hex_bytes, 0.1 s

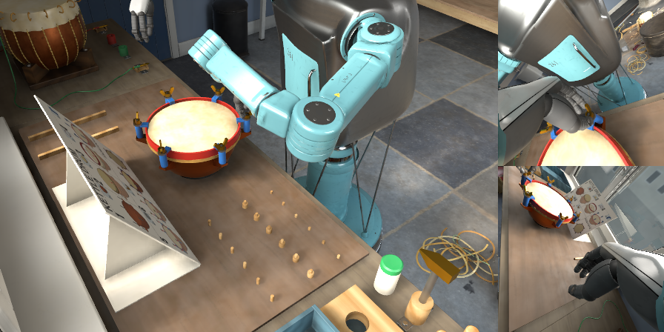R -312 579 1245, 0 100 0, -25 0 -97, 26, tips 15 26 125, 24 67 126, 6 67 125. L -12 618 904, 0 100 0, -57 0 -82, 19, tips 17 -30 125, 21 -64 126, 4 -63 126. Base. Camera 790, -1 67 75, 100 1 0

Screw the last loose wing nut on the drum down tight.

800800800800800800B928008008008008008008008008008067FE8018037FE9DCCFC7EE801802800800800800800800800800800
